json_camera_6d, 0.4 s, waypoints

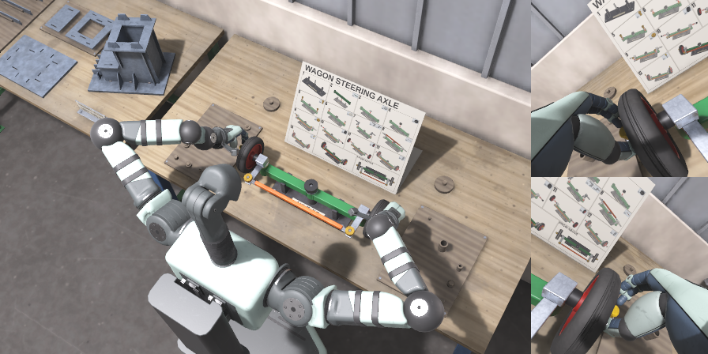R 344 121 1766, -5 36 93, 69 -66 29, 28, tips 12 19 105, 20 60 105, 5 60 105, -8 34 55. L -75 -95 1950, 32 54 78, -38 82 -42, 29, tips 13 -19 105, 20 -60 105, 6 -60 105, -8 -34 55. Base. Camera 1743, -11 -50 -86
{"right": {"position": [0.344, 0.121, 1.766], "rotation": [-0.723, -0.656, 0.217, 0.689, -0.663, 0.293], "gripper": 0.028, "thumb": [0.012, 0.019, 0.105], "index": [0.020, 0.060, 0.105], "middle": [0.005, 0.060, 0.105], "ring": [-0.008, 0.034, 0.055]}, "left": {"position": [-0.075, -0.095, 1.950], "rotation": [0.868, 0.165, -0.468, -0.381, 0.825, -0.417], "gripper": 0.029, "thumb": [0.013, -0.019, 0.105], "index": [0.020, -0.060, 0.105], "middle": [0.006, -0.060, 0.105], "ring": [-0.008, -0.034, 0.055]}, "base": [0.000, 0.000, 0.000]}

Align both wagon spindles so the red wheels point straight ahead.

{"right": {"position": [0.351, 0.113, 1.745], "rotation": [-0.741, -0.636, 0.218, 0.670, -0.676, 0.306], "gripper": 0.037, "thumb": [0.013, 0.013, 0.105], "index": [0.020, 0.066, 0.105], "middle": [0.005, 0.066, 0.105], "ring": [-0.009, 0.033, 0.054]}, "left": {"position": [-0.084, -0.110, 1.935], "rotation": [0.860, 0.191, -0.474, -0.411, 0.809, -0.420], "gripper": 0.038, "thumb": [0.013, -0.012, 0.105], "index": [0.020, -0.067, 0.105], "middle": [0.006, -0.066, 0.105], "ring": [-0.008, -0.033, 0.054]}, "base": [0.000, 0.000, 0.000]}
